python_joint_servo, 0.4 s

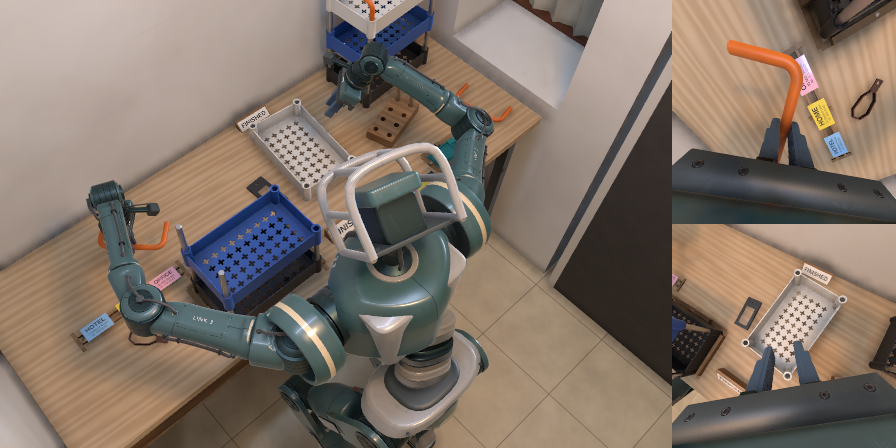R joints 67 58 -43 97 85 -89 -10, 530 -292 957, 37 33 -87, 68 -74 0, 27. L joints 91 38 -91 60 92 -91 -111, 591 310 852, -1 -1 -100, -73 68 0, 13. Torso joints 276. Base. Camera -396 547 2317, 40 -37 -84, -67 -74 1
right.servo_j([1.174, 1.011, -0.743, 1.697, 1.492, -1.560, -0.167])
right.gripper.move(0.027)
left.servo_j([1.597, 0.665, -1.590, 1.046, 1.601, -1.580, -1.942])
left.gripper.move(0.013)
torso.move(0.276)
base.move(0.000, 0.000, 0.000)

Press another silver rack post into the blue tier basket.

right.servo_j([1.105, 1.121, -0.697, 1.517, 1.492, -1.503, -0.304])
left.gripper.move(0.000)
